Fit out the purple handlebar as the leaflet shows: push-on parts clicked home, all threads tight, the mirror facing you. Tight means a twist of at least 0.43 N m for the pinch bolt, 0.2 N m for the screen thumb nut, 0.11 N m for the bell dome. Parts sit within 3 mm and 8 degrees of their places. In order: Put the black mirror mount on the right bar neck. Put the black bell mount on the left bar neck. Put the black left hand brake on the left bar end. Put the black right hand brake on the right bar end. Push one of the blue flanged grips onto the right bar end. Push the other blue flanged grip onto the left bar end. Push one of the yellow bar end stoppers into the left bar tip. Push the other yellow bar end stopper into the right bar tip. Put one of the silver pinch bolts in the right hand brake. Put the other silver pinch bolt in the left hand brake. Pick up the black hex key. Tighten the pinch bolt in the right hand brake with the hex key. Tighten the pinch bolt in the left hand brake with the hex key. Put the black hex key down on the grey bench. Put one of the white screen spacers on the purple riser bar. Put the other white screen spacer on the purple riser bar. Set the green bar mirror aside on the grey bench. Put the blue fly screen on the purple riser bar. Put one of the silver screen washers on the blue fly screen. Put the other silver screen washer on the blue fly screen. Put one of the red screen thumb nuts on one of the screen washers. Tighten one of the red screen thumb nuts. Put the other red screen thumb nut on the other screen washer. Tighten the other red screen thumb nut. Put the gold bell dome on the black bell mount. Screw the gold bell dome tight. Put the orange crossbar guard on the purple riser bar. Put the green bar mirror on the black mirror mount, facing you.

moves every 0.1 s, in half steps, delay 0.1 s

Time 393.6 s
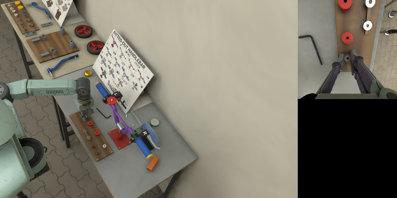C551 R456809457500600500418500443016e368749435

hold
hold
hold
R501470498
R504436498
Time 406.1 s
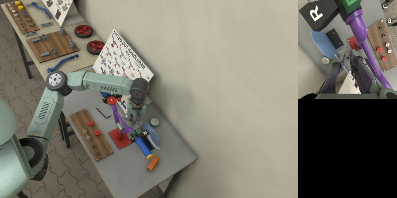C551 R520772431500600500400500492016e433731445

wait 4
R500504500
R499508502
R499510502
R500508500
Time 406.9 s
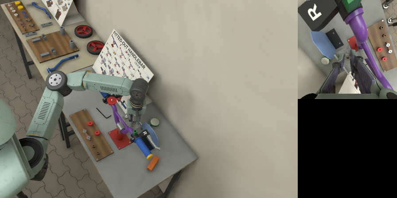C551 R520773431500600500400500492016e433732445

R500506500
R500506500
R500506500
R500506500
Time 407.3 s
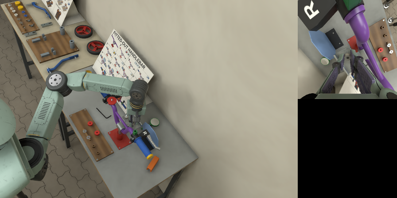C551 R520774431500600500400500492016e433733446

R500504500499500502500
hold
hold
R500502500
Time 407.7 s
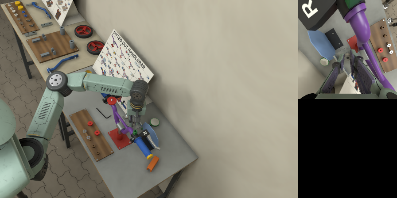C551 R520775431500600500400499492016e433733446

R500506500
R500514500
R500520500
R500524500
